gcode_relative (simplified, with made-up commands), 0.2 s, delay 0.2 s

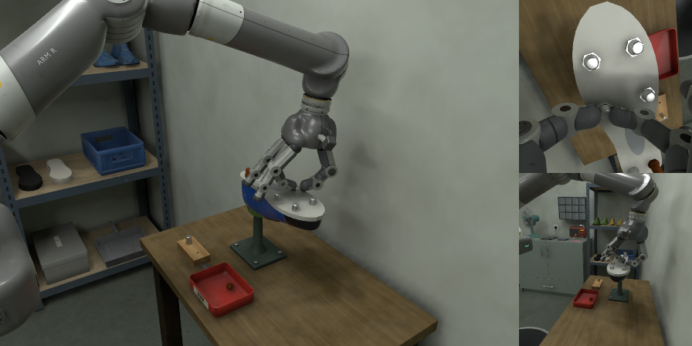R 691 -20 226, -15 6 -99, -91 37 16, 8, tips 0 -17 159, 30 94 177, 0 14 161, -30 105 172. Camera 128 -648 644, 54 73 -41, 81 -59 0

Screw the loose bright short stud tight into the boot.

G91 G1 X0.0 Y0.0 Z0.0 A0.0 B0.3 C2.1 S10.8
M100 (thumb) 0.0 -8.2 3.1
M100 (middle) 0.0 11.0 5.0
